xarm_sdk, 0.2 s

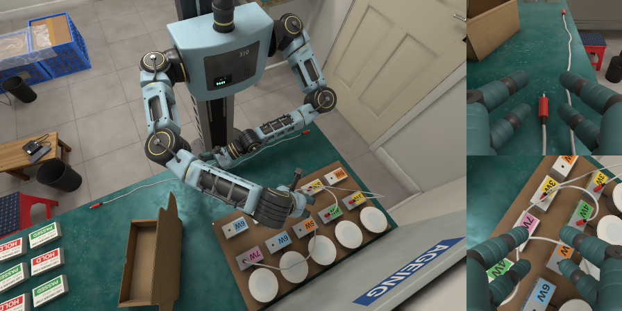R 583 -17 190, -8 58 -81, 83 49 26, 27, tips 19 -22 131, 19 22 131, -19 23 131, -19 -22 131. L 321 -232 58, 0 -93 -36, -100 0 0, 27, tips 19 21 131, 19 -22 131, -19 -21 131, -19 22 131. Base. Camera 665 -276 816, -41 22 -88, 44 90 2
right.set_servo_cartesian([582.7, -17.2, 190.4, 162.0, -31.5, 129.9])
right.set_gripper_position(208)
right.move_thumb(18.6, -21.9, 131.4)
right.move_index(18.6, 21.6, 131.4)
right.move_middle(-18.6, 22.6, 131.0)
right.move_ring(-18.6, -21.8, 131.1)
left.set_servo_cartesian([321.4, -232.4, 58.4, 179.7, -69.1, -89.6])
left.set_gripper_position(203)
left.move_thumb(18.6, 21.3, 130.9)
left.move_index(18.6, -21.5, 131.2)
left.move_middle(-18.6, -21.5, 130.8)
left.move_ring(-18.6, 21.5, 130.9)
base.move(0.0, 0.0, 0.0)

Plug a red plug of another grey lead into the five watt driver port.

right.set_servo_cartesian([582.7, -17.3, 190.5, 162.0, -31.5, 130.0])
right.move_thumb(18.6, -21.7, 131.2)
right.move_index(18.6, 21.5, 131.4)
right.move_middle(-18.6, 22.7, 130.9)
right.move_ring(-18.6, -21.8, 131.0)
left.set_servo_cartesian([322.4, -245.0, 33.8, 179.6, -69.0, -89.0])
left.set_gripper_position(133)
left.move_thumb(18.6, 17.3, 130.9)
left.move_index(18.6, -16.5, 131.2)
left.move_middle(-18.6, -17.5, 130.8)
left.move_ring(-18.6, 17.5, 130.9)
base.move(-0.1, -0.1, 0.0)
